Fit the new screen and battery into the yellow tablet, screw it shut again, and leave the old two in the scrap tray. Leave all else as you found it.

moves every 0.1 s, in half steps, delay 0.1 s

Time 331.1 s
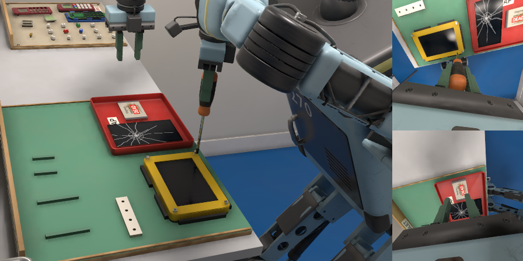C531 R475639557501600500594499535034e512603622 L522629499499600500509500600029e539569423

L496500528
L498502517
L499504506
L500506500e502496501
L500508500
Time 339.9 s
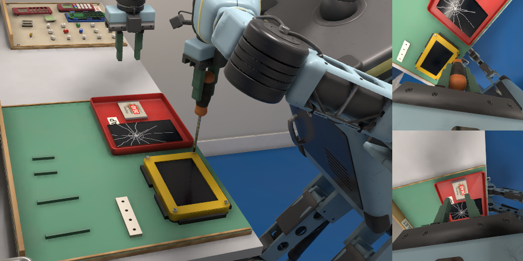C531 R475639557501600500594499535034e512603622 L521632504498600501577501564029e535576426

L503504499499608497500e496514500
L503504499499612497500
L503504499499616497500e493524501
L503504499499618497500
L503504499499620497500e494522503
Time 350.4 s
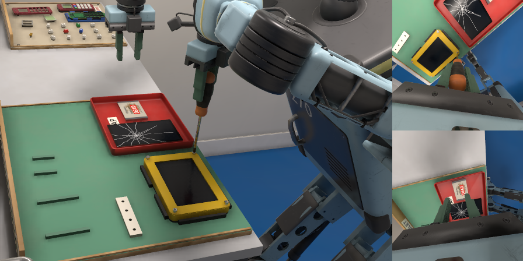C531 R475639557501600500594499535034e512603622 L521632504498600501557501582029e536573427

L503504499500618500500e489532499
L503504499498620499500
L503504499498620499500
L501504498499622497500e492530498
L501504498499620497500
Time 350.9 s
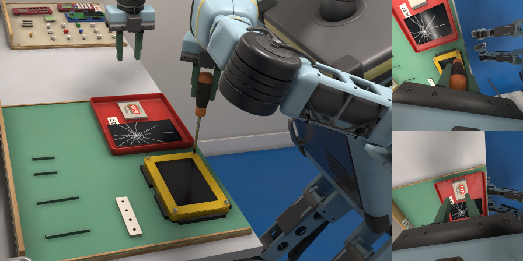C531 R475639557501600500594499535034e512603622 L521632504499600501596501473029e534582426

L501504498499620497500e494522503
L501504498500620500500
L501504498500620500500
L501504498498620499500e494522506
L500504500498620499500
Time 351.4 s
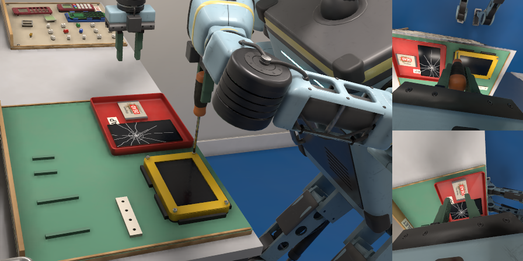C531 R475639557501600500594499535034e512603622 L521632504500600501518501402029e532588427

L500504500498620499500e495520509
L501502498498602499500
L501494498499556497500
L501488498499500497500e503470499
L503490499498438499500e511446497
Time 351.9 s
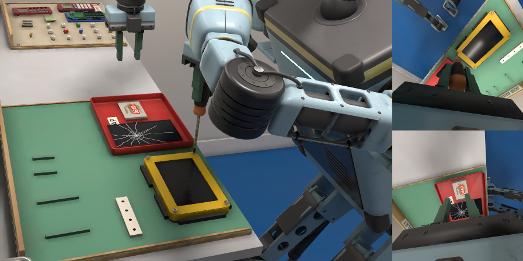C531 R475639557501600500594499535034e512603622 L521632504500600500433500426029e531592428

L500496500500396500500e511454492
L500498500500382500500
L500498500500380500500
L500500500500380500500e508474498
L500498500498384499500
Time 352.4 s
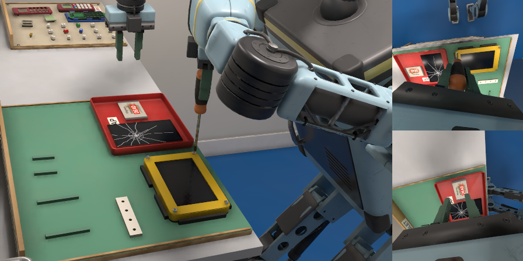C531 R475639557501600500594499535034e512603622 L521631503501600501513500401029e533582427

L502498501498390499500
L502500501500392500500
L500500500500388500500
L500500500498384499500
L500498500498382499500
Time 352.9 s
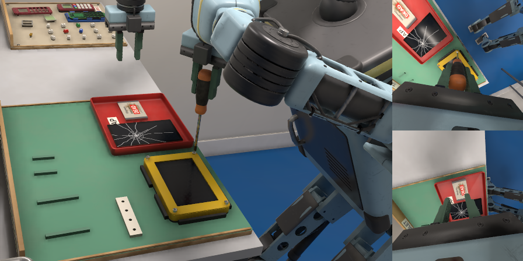C531 R475639557501600500594499535034e512603622 L522631504500600501593500463029e535576426

L501498503500380500500e512466507
L499500502500380500500
L499500502500380500500e516462509
L500498500500380500500
L500498500500380500500e518460512
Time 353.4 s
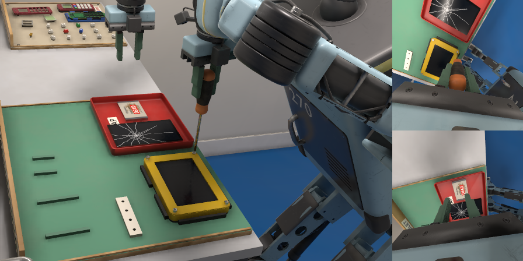C531 R475639557501600500594499535034e512603622 L521631504499600501574500567029e539568428

L498500499501380498500
L497498501501382498500e520462518
L497498501498388499500
L500498500498394499500
L500500500500400500500e505492503
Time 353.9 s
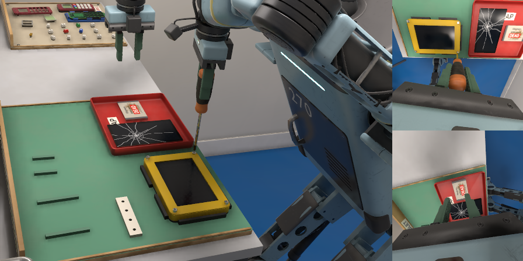C531 R475639556501600500594499535034e512603622 L521631504499600500484500599029e544557432

L498500499500400500500
L499500497500414500500e502498501
L500498500500450500500
L500498500500484500500
hold
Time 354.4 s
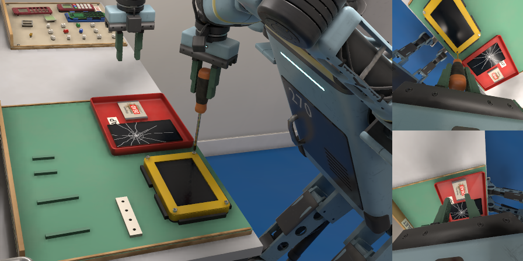C531 R475639557501600500594499535034e512603622 L521631504500600499414500551029e545556433

hold
L500508500e492510498
L500516500500508500500e484524491
L500514500500550500500e475542487
L500506500500594500500e476546482
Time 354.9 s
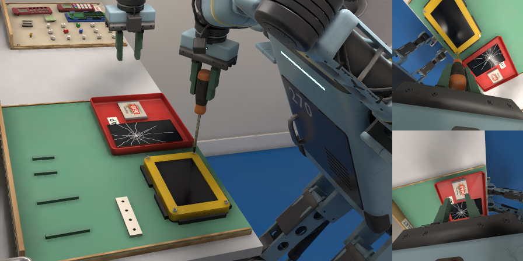C531 R475639557501600500594499535034e512603622 L521632504500600499413500550029e543558432

L500502500500616500500
L501504498500622500500e481540485
L501504498500620500500
L503504499500620500500e485536490
L501504498500620500500
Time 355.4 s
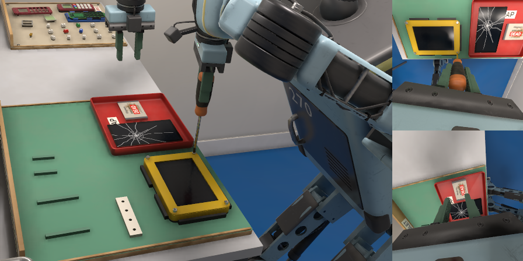C531 R475639557501600500594499535034e512603622 L521633504499600500498500600029e538569428

L501504498500622500500e488534493
L501504498500622500500
L503504499500620500500e490530497
L501504498498616499500
L501504498498610499500e494520499
